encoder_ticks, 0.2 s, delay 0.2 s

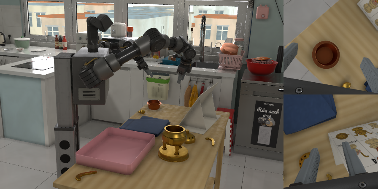R joints 122 -10 -131 61 -27 60 -139, 588 93 358, -13 35 -93, 52 82 24, 40. L joints 82 101 -73 117 -63 -6 -63, 424 601 273, 59 2 -81, 17 -98 9, 110. Torso joints 772. Base. Camera 271 -1885 842, 4 96 -28, 100 -3 2
3440,1934,552,2741,1737,2727,466,40,2982,3197,1219,3377,1326,1982,1331,110,772,0,0,2048

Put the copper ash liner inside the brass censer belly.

3440,1934,553,2742,1737,2727,467,40,2858,3042,1127,3371,1341,1655,1650,110,772,0,0,2048
